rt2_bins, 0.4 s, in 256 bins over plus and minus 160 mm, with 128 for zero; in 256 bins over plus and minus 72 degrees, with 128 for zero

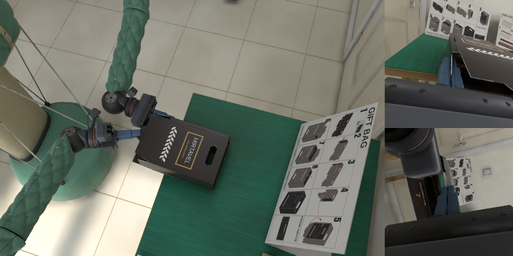R 605 -79 875, 93 36 -1, 1 0 100, 1. L 689 6 850, 100 -8 0, -8 -100 -1, 1. Base. Camera 946 -470 1969, -14 38 -91, 96 27 -4

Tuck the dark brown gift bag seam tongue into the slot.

0 128 128 128 129 128 128 255 128 128 128 128 128 128 199 128 128 128
